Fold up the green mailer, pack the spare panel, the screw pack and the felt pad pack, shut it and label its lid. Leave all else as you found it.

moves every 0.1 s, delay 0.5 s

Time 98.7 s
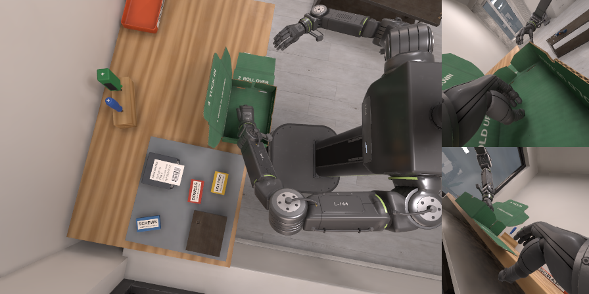C583 R572756391436562455449422465064t512501605i518577605m503578605r490579602l477579590e661714381 L534752315500599517500517401011t513474604i518451606m504450605r489450602l477450592e548667229

R496467489500496500500
R493459492501493499500i500501500m502504500
R490462491501491498500m502505500 L501515502501501499500t500497501
R488467491502491498500m503504500 Lt501499500i499502499
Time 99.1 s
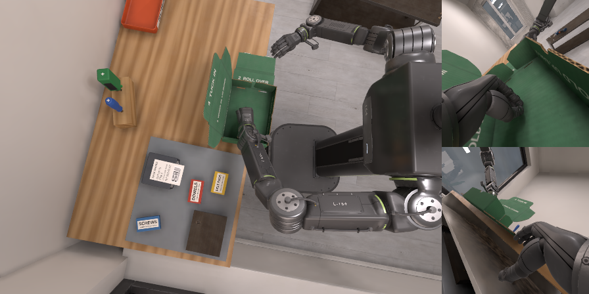C583 R572769387435561455449421465064t512501605i518577605m503578605r490579602l477579590e655719377 L534756315499599517500517401000t513468604i518457606m504456605r489455602l477455592e549670230

R486469492501491499500m503503501 Lt502491496i499507497m500503498
R485472492501490499500m503503501e495487519 Lt503478489i498515493m500507496
R484475491501490499500e491488519 Lt505467479i498522489m501511494
R482477489501490499500e488490518 Lt506467478i497522488
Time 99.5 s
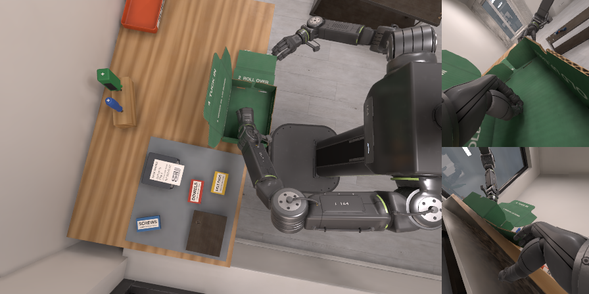C583 R571761382436561453451421464063t512501605i518577605m501575605r489578602l477579590e660716378 L534756314499599516500516401000t512466604i518457606m504458605r489458602l477456592e549670230

R481477485501490499500e485492516
R475475477501487499500m500501499e476493519
R468473468502483499500m499500499
R464476462502481498500
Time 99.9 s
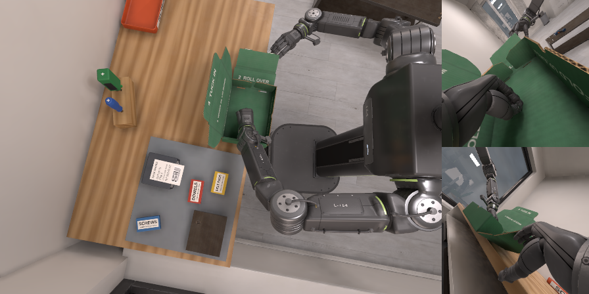C583 R567750378443564448454423457065t512501605i518578605m504578606r490578602l477579590e661712383 L534756314500599517500517401000t512462602i518458605m503459604r489458602l477456592e549671229

R462481458502481498500m499499500
R462489455502481499500m499499500
R463496455503481499500i500502500
R466504460503483499500
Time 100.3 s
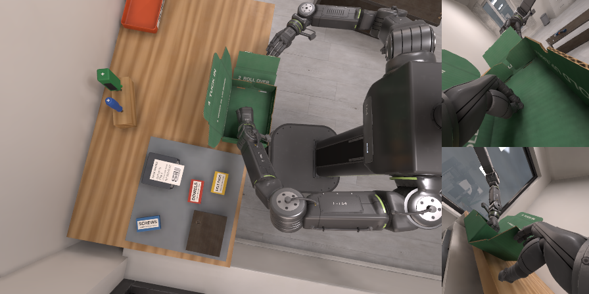C583 R561742373451565441459424450065t512501605i518577605m505579606r490578602l477579590e655709390 L534756315500598518500518402000t511459601i517463603m502462603r489458602l477456592e549672230

R469510467504485499500i500502500 Lt506476486i498513493m502505498
R476515475508489498500e459502492 Lt504484491i500508496m501503499
R482517482512492497500e469493500 Lt502492495i500503498m501501500
R488519488516496496500e480487507 Lt502490495i501504498
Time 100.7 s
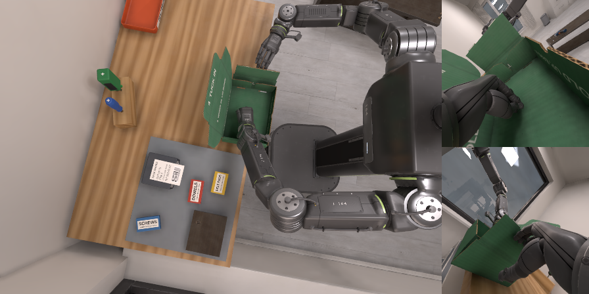C583 R549735358468567433471426440064t512501605i518576605m504578605r490578602l477579590e638709394 L534756315500598518500518402000t511459601i517463603m502462603r489458602l477456592e549672229

R492520493516499496500e487488508 Lt506476485i501513493m501506497
R496514496i500499500 L502512498t507470479i498517491m501509496
R499507498506501499500m499498501
Lt507472480i498516490
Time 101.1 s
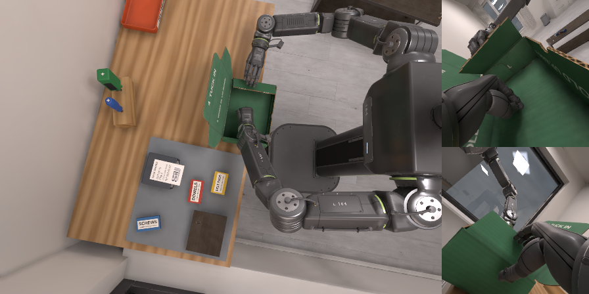C583 R539737346481570431482428433064t512501605i518577606m504578605r490578602l477579590e619712391 L534756315500598518500518402000t511459602i518463604m504461603r489458602l477456592e549672229

hold
Ri499499500
Ri499498500 Lt506473480i499516491
R499501499501500500500t500501500i500499500m500500499r500497500l500498501 Lt504479486i500512494m500506497
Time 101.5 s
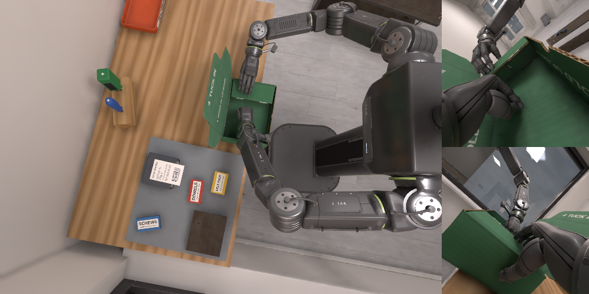C583 R535744342488582444483443420066t512501605i518579605m504579605r490578602l477579590e613708393 L533756316500598518500518402000t511458601i518464603m503460603r489458602l477456592e549672229

R499504498508500498500t500503500i501500500r500495500l500496502 Lt502486491i500508496m500504499
R499508498515500496500i500501500r500495500 Lt501494496i502503499m500502501
R499510498518500495500t500503499r500495500l500496501 Lt501504500i504498501m501500502
R499510498518500496500t500503499r499500500l500494500 Lt500507501i505495502m501499502
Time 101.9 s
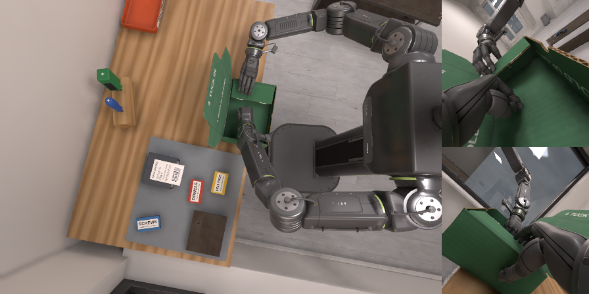C583 R535745342488583446482444419065t512501605i518578605m503578606r490578602l477579590e613708393 L533756316500598518500518402000t511457600i517464603m504460603r489458602l477456592e549672230

R499509499516500497500t500503500m500500501l500495500
R499508499515500497500t500506500i500499500r500501500l500496500 Lt497504500i503494502
R500507499513500497500t500506500l500495500 Lm499498503
R500507500512500497500l500495500 Li504494503
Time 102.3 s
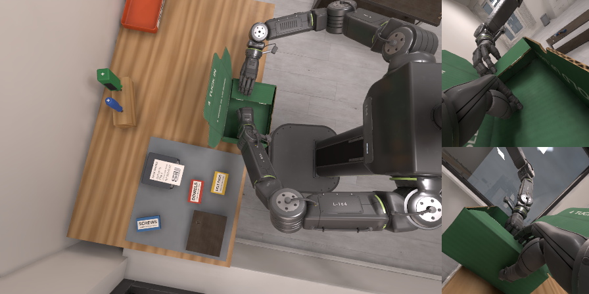C583 R535745342489586450482449416063t512502605i518578605m503578605r490575602l477577591e613707394 L534756315500598518500518402000t509456599i515464603m502459603r489458602l477456592e549672229

R500506501511500497500t500504500l500495500 Lt496504501m499498503
R500506502510500498500t500504500l500501500
R500506502509500498500 Lt496504501
R500507501508500498500t500503500 Lt496504500i504493503
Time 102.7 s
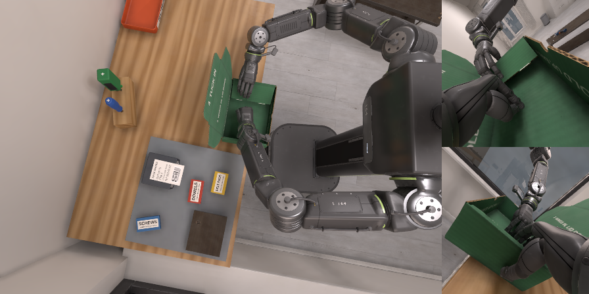C583 R535749342493596471480471407060t512506604i517579605m503579605r489575602l477570592e610704396 L533757316499598518500518402000t511459599i519465603m503460603r489458602l477456592e549672230

R500507501507500498500t500503500 Lt495504500
R501507501506500498500t500503500
R501505502t500503500
R501503502
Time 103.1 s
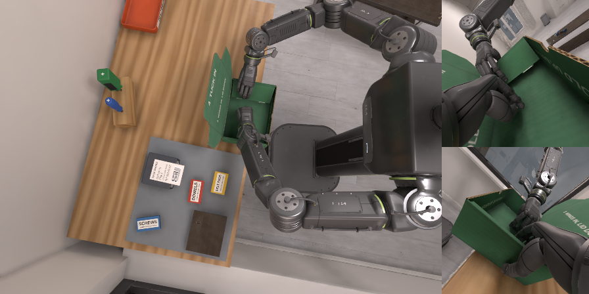C583 R535751343496599485479484403054t513512604i517578605m503579606r490575602l477566592e608702396 L533757316500598518500518402000t511460599i519465603m503461603r489458602l477456592e549672230

R500501503501499500500t500502500 Li504494502
R501501503500498500500t500502500
R501501503498497500500t500502500
R501500503496496500500t500502500 Lt495504501
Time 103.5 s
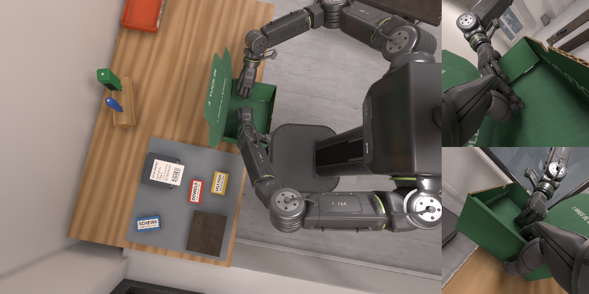C583 R536754344498600494479493402050t513516604i517578605m503579606r490575602l477569592e607702396 L533756316500598518500518402000t511460598i520464603m503461603r489458602l477456592e549672230

R501500502495496500500
R501500502493496501500t500502500
R501500502492496501500
R501500502492496501500t500506499i500494501m500498500r500498500l501505500
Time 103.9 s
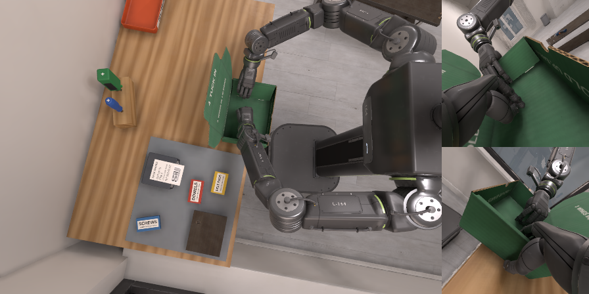C583 R536754345498600495481495402048t513518604i517578605m503579606r490576602l477569592e606702396 L533756316500598518500518402000t511460598i520464603m503461603r489458602l477456592e549672230

R500499502492496501500t502520493i500486500m500493499r500496500 Lm500498502
R500500502492496501500t504532485i500477499m500489499r500494500
R500499502492495501500t504531484i500477498m500489499r500494500l500500501
R500499501493496501500t504529484i500478496m500489498r500494500l500497501
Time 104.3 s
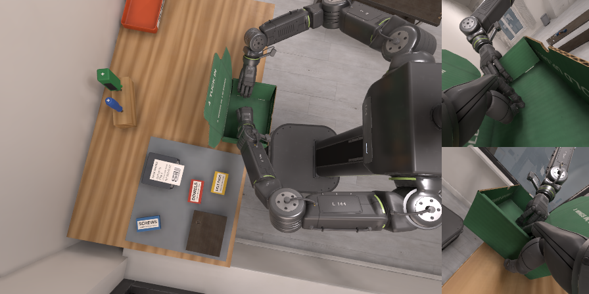C583 R536754346498599489485489402046t513520604i517578605m503579606r490576602l476570592e607702396 L533756316500598518500518402000t511460598i520464603m503461603r489458602l477456592e549672230

R500497499493497501500t503528485i499479495m500490498r500494500e497499499
R500497498492498501500t503528484i500478494m501491498r500494500l500499500
R500496499491499500500t503529483i500478494r500495500e498498501
R500496499491500500500i500479495r500495499e498498501
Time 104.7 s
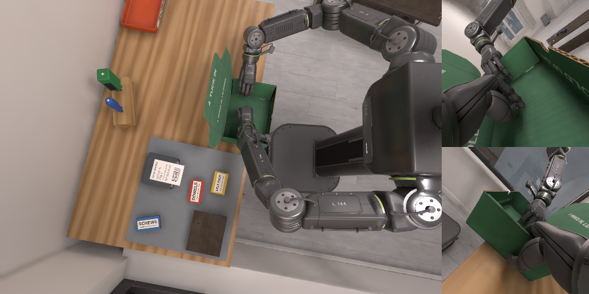C583 R536754347498598479491479403028t514531601i517571606m503573605r490572602l477574592e607703395 L533756316500598518500518402000t511460598i520464603m503461603r489458602l477456592e549672229

R500496499491500501500r500495499l500499500e498498501
R500496500491500501500t504531481m500494499e499499500
R500497500493500501500e499500500
hold
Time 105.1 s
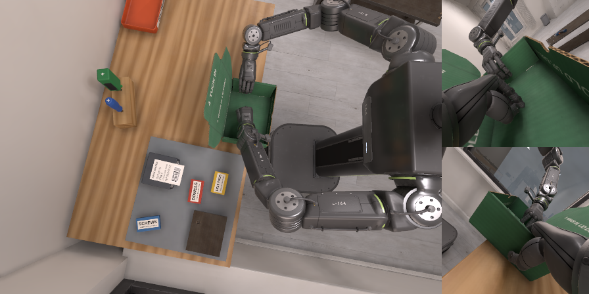C583 R537754347498596471495471405019t514534601i517566605m503566604r490565602l477572592e607704394 L533756316500598518500518402000t512460598i520464603m503461603r489458602l477456592e549672229

Rt504533480i500482496m500496499
hold
hold
hold
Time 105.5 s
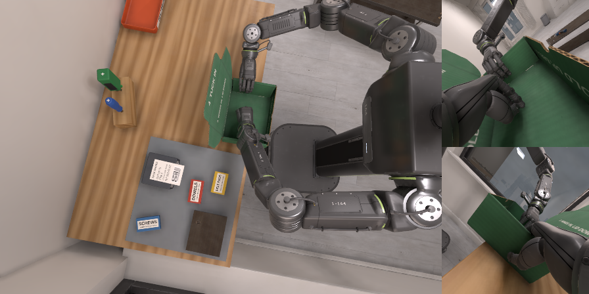C583 R537754347497592462495462408019t514533602i517564605m504564604r489562602l477572592e606703394 L533756316500598518500518402000t512460598i520464603m503461603r489458602l477456592e549672229

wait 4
Lm500499502
hold
hold
hold
R499498497503504499500t501518492i500491499m500498500r500499500
R499498494508509498500t501500500i500499500m500499500r500499500
R498498492512512498500t500499500i500501500m500501500r500501500l500501500 Lt495504501
R498498491513512498500r500501500l500502500 Li503494503
R498500492514509498500l500501500
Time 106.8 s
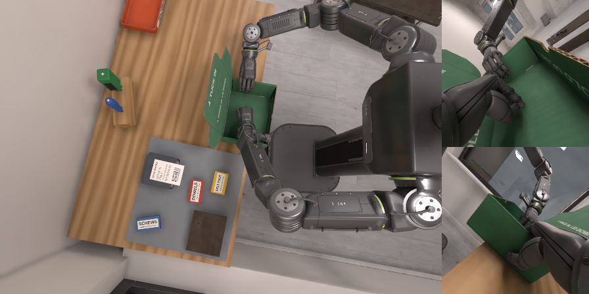C583 R537754347497592460495460408019t514533603i517564605m504564605r489562602l477572592e606703395 L533756316500598518500518402000t512460598i520464603m503461603r489458602l477456592e549672229

R498502493514505498500i500501500l500499500 Lt495504501
R498504494515501497500t500507498l500496500
R498504495514500497500t500509498i499500500
R499504496510500498500t499499500i500495500m500501500r500500501l500497500
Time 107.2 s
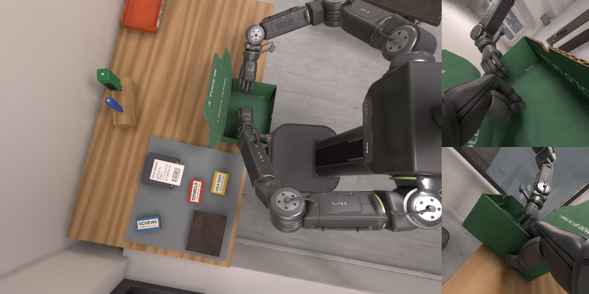C583 R536753346496596471485471406025t514527604i518565605m504564605r489563602l477573592e608701397 L533756316500598518500518402000t512460598i520464603m503461603r489458602l477456592e549672229

R499503497t498498500l500496500
Ri501498500l500496500
Rt500508498m500499500r500498499l500493500
Rt501516496i500497500m500496500r500497499
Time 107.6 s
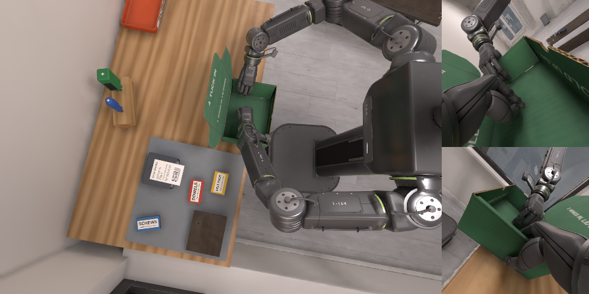C583 R536753345497599489479489403029t514524604i518566605m504565605r489564602l477571592e607698398 L533756316499598518499518402000t511461598i520464603m503461603r489458602l477456592e549672229

Rt502522493i499492499m500495499r500497499
Rt502522492i499491498m500495499
Rt502518494r500498500l500498500
Rt502514496i500496499m500499500
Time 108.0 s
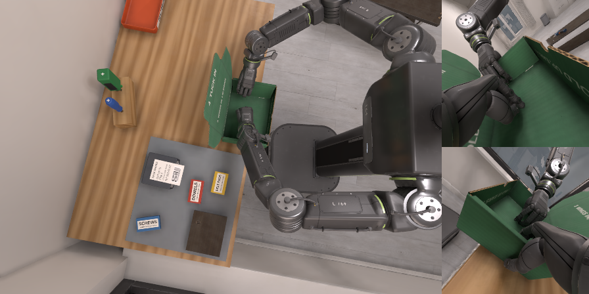C583 R536754344498600495479495402031t513520605i518563605m504566605r489564603l477566592e605697398 L533756316499598518499518402000t511461598i520464603m503460603r489458602l477456592e549672229

Rt502517494i500495499m500498500 Lt495504501
Rt504530487i500488497m500495499r500497500
R500500497t506538479i500483495m500492498r500495499
R500500498i499483495
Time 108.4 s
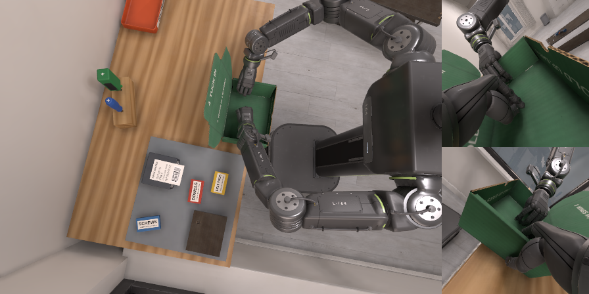C583 R536754345498600495479495402023t513525604i517560605m504562604r489562602l477561592e605697398 L533756316499598518499518402000t511461598i520464603m503461603r489458602l477456592e549672229

R500500499t506538478i499482494m500491497r501495499l500499500
R501500499500498499500
R501500499499497500500t506536479r500495499
R501499499498496500500i500484495
R501499499496496501500r500496499
R501499499494496501500t505532481m500495499r500496499
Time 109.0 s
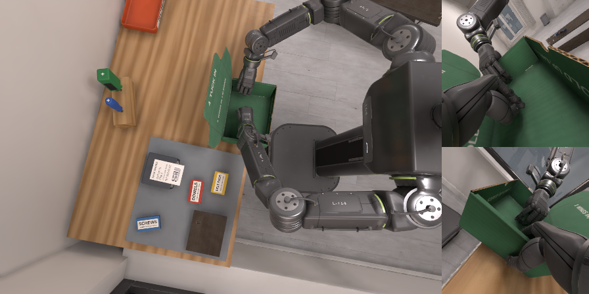C583 R536754345498600496479495402020t514527604i518559605m504560604r489560602l477560592e605697398 L533757316500598518499518402000t511461598i520464603m503461603r489458602l477456592e549672229

R501498498492496501500
R501498498492495501500t505532481i500484495m500494499r500497500l500499500
R501497498491495501500i500484494m501493498r501497500l500496500
R501497498491495501500t505532480i500484494r501497500 Li504493503
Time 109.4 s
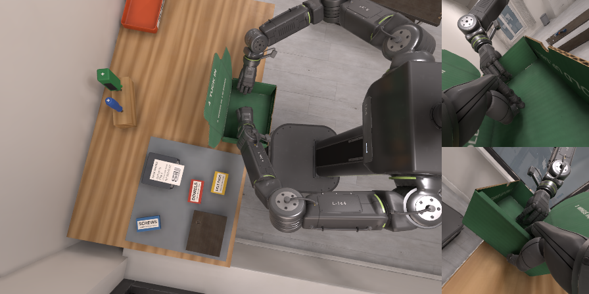C583 R536755346498600495482494402013t514531603i517556604m503557603r489557601l477560592e605697398 L533757316500598518499518402000t511461598i520464603m503461603r489458602l477456592e549672229

R501497498491496501500t505531481i500484494m500494498r500497500 Lm500498502
R501497499492496501500l500497499
R501496499492496501500t505532480m500496499r500497500 Lt495504501
R501496500491497501500 Li503494502
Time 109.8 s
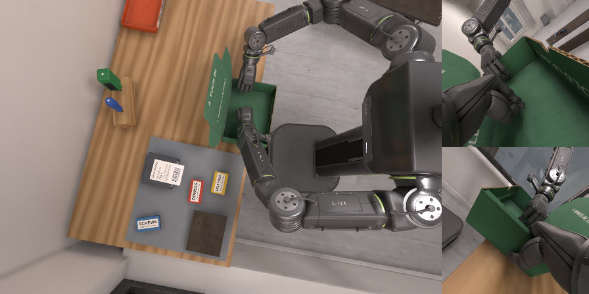C583 R536755347498599487487486402007t514534602i517553604m503554603r489554601l477559592e606698398 L533757316500598518499518402000t511461598i520464603m503461603r489458602l477456592e549672229

R501496501490499501500t505534478r500497499
R501496501489500501500t504534478i499486494l501500500
R501496502488500501500
R501496503486499501500
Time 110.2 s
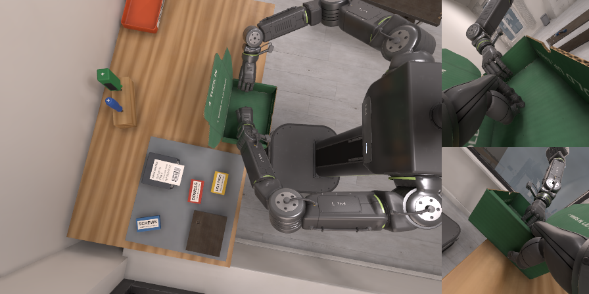C583 R536755347498597478492477403004t515535603i518551604m503551603r490551601l477556592e605700397 L533756315500598518500518402000t512461598i521463604m503462603r489458602l477456592e549672229

R501496504486499501500
Ri500488495m500500499l500500501
hold
hold
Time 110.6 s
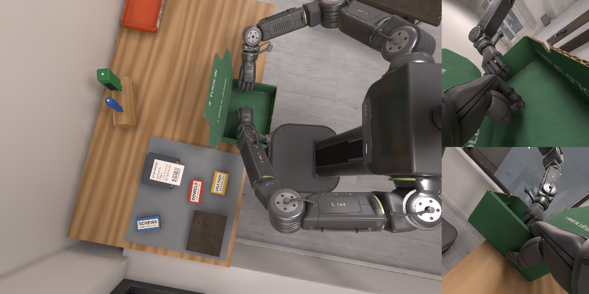C583 R536754346498596472494472404005t515533603i518550603m504550603r490548601l477555591e605701396 L533756315500598518500518402000t512461598i521462604m503461603r489458602l477456592e549672229

hold
R501498504492500501500t504535480i499490498m500501501r500500501l500498499 L502493499
Rt503531484i499493499m500502502r500501501l500499499 L503474500
Rt502527487i499495500m500503502 L507459508500502502500
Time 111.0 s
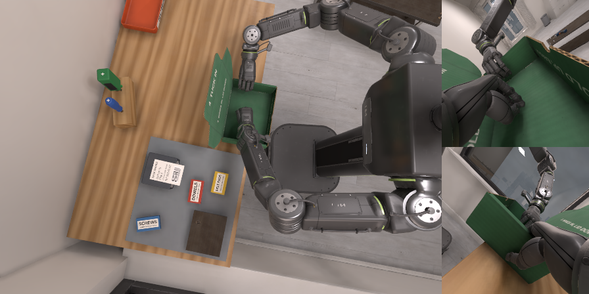C583 R536754346498594465494465406007t515530604i517550603m504549602r490548600l477555591e606702395 L533756315500598519500519402000t512461598i521462604m503461603r489458602l477456592e549672229

Rt501522490i499496500m500501500r500502500l500501500 L513454517501504504500i499500500
R499499498500501500500t500516493i499493498m500497498r500498499l500500501 L519458526502507505500t495503501i498501500
R497499497506502499500t500512494 L523464532502510506500t494514502i497499500m500497501
R494500498510502499500t500513495i500490497m500495499r501496499 L525470537502511507500t494511502i498499500
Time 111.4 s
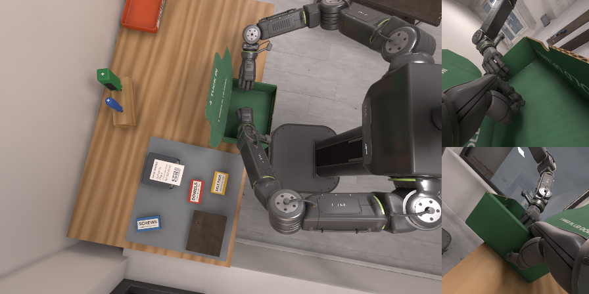C583 R536754347498593464494464407006t515531604i518550603m504550602r490548601l477556592e606702395 L534755315500598518499518402000t512462598i522459605m503461604r489458602l477456592e549671229

R493500499511503499500t500513495i500491498m500496499r501497499l500498500e492492503 L525475540503510507500i498500500
R493500499511503500500t500513495i500492498m500497499 L522489543502508506500t499505502
R493500498511503500500i500493498 L518502542502505504500t502502502i499498501
R494501498511503499500l500498499 L512507529t503500502i499500500e504514526
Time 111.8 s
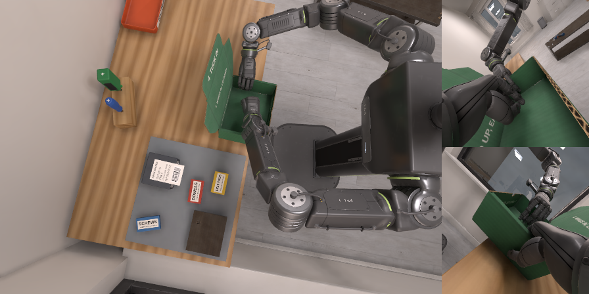C583 R536753347498592461494461408004t515536603i517554605m504553604r489551602l477556592e606703395 L538740322496598519493519402000t512462598i522457606m503462604r489458602l477456592e548657233

R494501498510503499500t499513495i500494498 L506504514i499503499m500501500
R495501498507502500500t499512495 Lt503492498i499507498m500503499
Lt503484495i498510496m500505498
R500501499 Lt502502502i500498501m500499501
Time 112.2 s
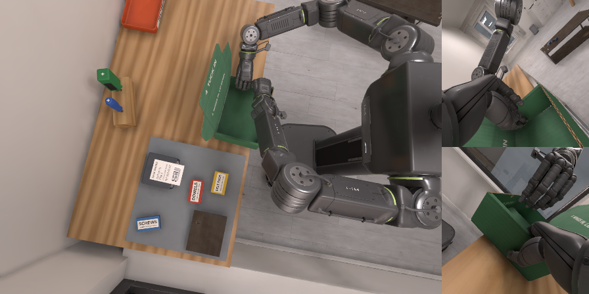C583 R533754347498597474490474404004t515535604i517553605m504552604r490550601l477554592e604700396 L545733337491597522480520404003t507474601i520458606m503459605r489458602l477456592e549650245

Lt501502503
Lt501502502
Rt498511496 L501500499t501497501i500498501m500499500
Lt501496500
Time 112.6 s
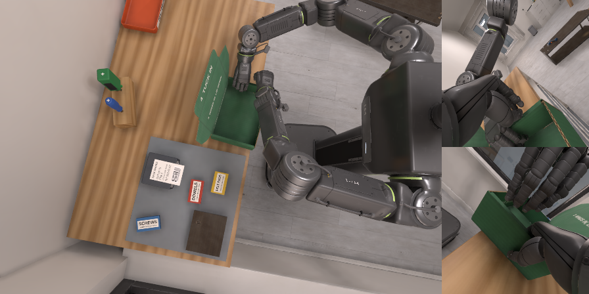C583 R531754347498599485487485402004t515536603i517553605m503552604r490550601l477553591e602699396 L547734343490597523479520404000t510470602i518462604m503460604r489458602l477456592e550652252

L499502497500503500500
Re499500499 L496507492500509500500t501496500e495532480
R501503500 L494510489500510500500e495541477
R501505499 L494512491500507500500t501496501e498533484
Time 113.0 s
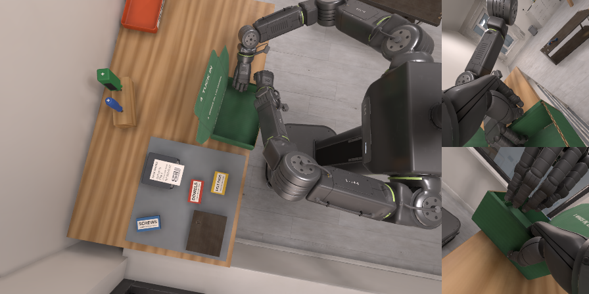C583 R531754347498599486487485402004t515536603i517554605m503552604r490550601l477553591e602699396 L547734343490597523479521404000t511470604i518460605m503459606r489458602l477456592e550652252

R501507499 L498512495t501498499i499502499e500522495
R501508500 L500512499t502491497i499506498m500503499
R501509500 L500513499t501492497i499505498m500502499
R500508500501500499500t499510496m500496498 Lt501496499i500503499m500501499
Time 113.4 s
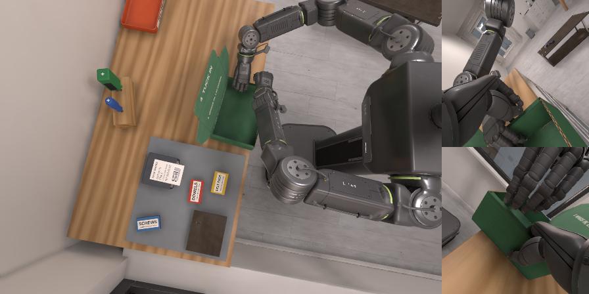C583 R531754347498599485487485402004t515536604i517554605m503552604r490550601l477553591e602698396 L547735342492597523475521405000t512467604i518458605m503459605r489458602l477456592e549656249

hold
hold
L500512499
Lt501496498i500501500
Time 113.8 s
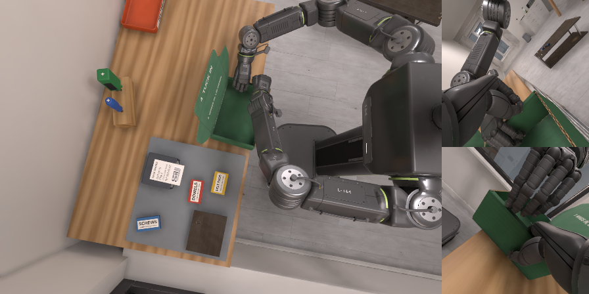C583 R531754347497599485487485402004t514536604i517554605m503552603r490550601l477553591e601699396 L546738340493597525469521407000t512465604i518459605m503459605r489458602l477456592e549664245

R500504500t499506497i501495499m500498499l499501501
R500502500t499504498i501497500m500499500
R500500500t499503499i500498500r500498499
R500498500t499502499l500499500
R500498500i500498499r500499500
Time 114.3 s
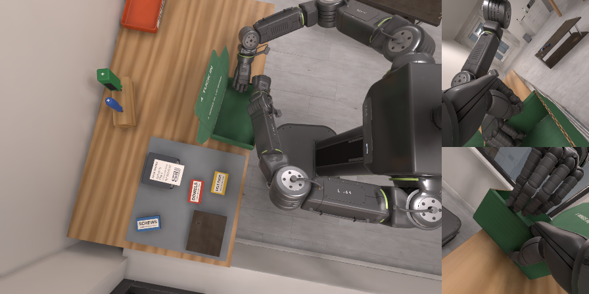C583 R531755347497599486487486402004t514536604i517554605m503552603r490550601l477553591e601699395 L546738340493597525469522407000t512466604i518459605m503459605r489458602l477456592e549666245

R500498500t499502499i500499499m501500500
Rt500502500i500499500l500499500
hold
Rt500502500
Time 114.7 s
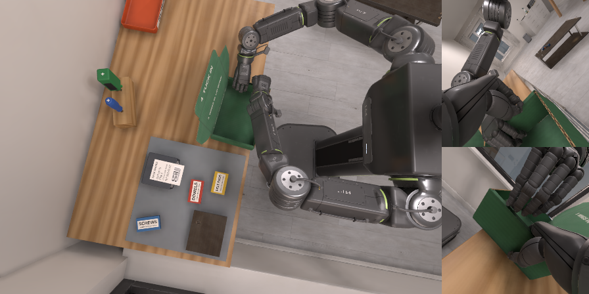C583 R531755347498599487487486402006t514535603i518554605m503553603r490550601l477554592e601699395 L546738340494597525469522407000t512466604i518458605m503459605r489458602l477456592e549666244

Rl500499500
Rm499499500
Li500502499
R499500501
hold
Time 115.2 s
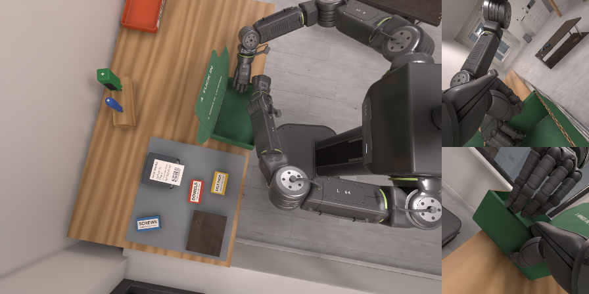C583 R531754347498599486487486402007t514534604i517555606m504553603r490550602l477552592e601699396 L546738340494597525469522407000t512466604i518458605m503459605r489458602l477456592e549665244

Rl500499500
R499500501i500498499
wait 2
L500514499
L500515499
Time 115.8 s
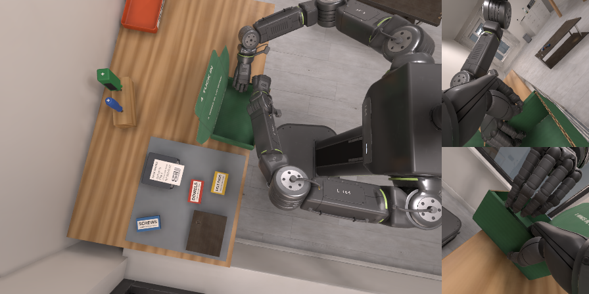C583 R531754347498599486487486402007t514534604i517555606m503553604r490551602l477551592e601699396 L546738340494597525469522407000t512465604i518458605m503459605r489458602l477456592e549665244

L500516498
L500517498
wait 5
Rt501511496i500493498m501496499r500498499 L500513499
Rt503524488i500486495m501493497r500496498 L501508498
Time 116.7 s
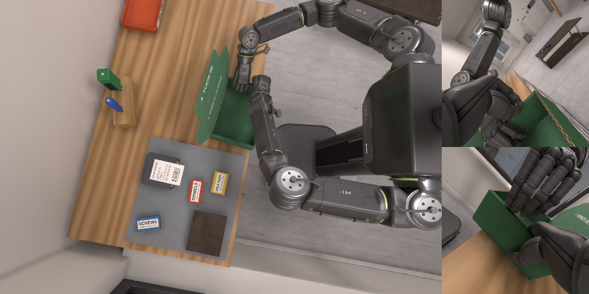C583 R531754347498599486487486402007t514534604i517555605m503553604r490551602l477550592e601699396 L546738340494597525470522407000t512465604i518458605m503459605r489458602l477456592e549666244

Rt505535477i499479491m501489495r500494498 L501504498
Rr500494498l500499500 L501500498
Rt504532479i500479492 L501499498t501496500
Rm500489495r501494498
Rt503531479l500501500 Li499503499
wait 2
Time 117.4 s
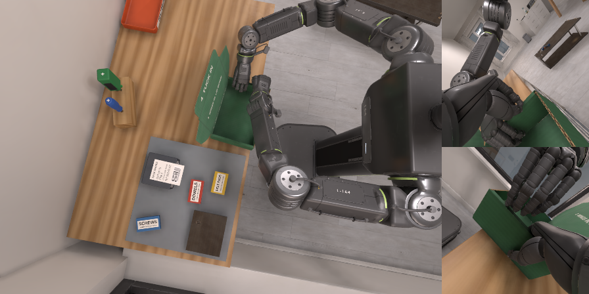C583 R531755348498599486488486402003t515537603i515553605m504552603r489550601l477550592e601699396 L546738340494597524469521407000t512465603i518457605m503459605r489458602l477456592e549665244

hold
Ri499479491r500495498l500499499
hold
hold
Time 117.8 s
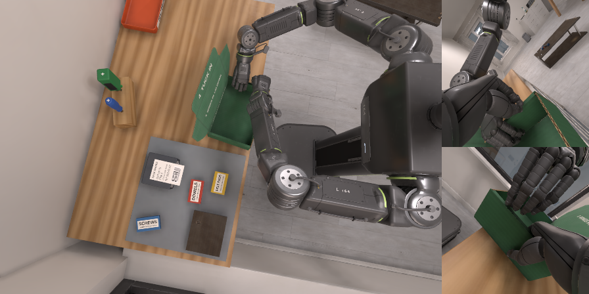C583 R530755348498599486488486402002t516537603i518553605m504551603r490549601l477550592e601699396 L545738340493597524469521407000t512465604i518457605m503459605r489458602l477456592e549663244

hold
R501501499t501531480 L501503499i500506499m501503500r500504500l499504500
R501503499 L501507499
R501504499 L501510499t502491496i500507498m501503499r500499500l500501500
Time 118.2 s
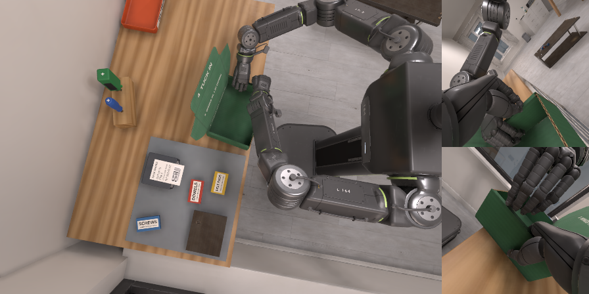C583 R531755348498599486487486402002t516537603i516553605m504551603r490548601l477550591e601699396 L546738340493597524469521407000t512465604i517457605m503458605r489458602l477456592e549663245

R501506499 L501512499t503487495i499508497m500503498r500498500l501498500
Rt500531480 L501512499t506471483i497519490m501511494r500501500l500501500
L501512500t505476488i497516492m501511495
Lt505482492i498512495m501509497
